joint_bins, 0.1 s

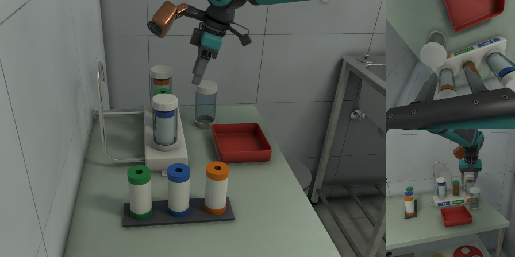R joints -13 11 91 10 63 -34, 797 211 164, 21 21 -96, -70 72 0, 59. Camera 157 878 536, 60 -62 -50, -71 -71 3

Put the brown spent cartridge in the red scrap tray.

125 125 134 139 113 122 136
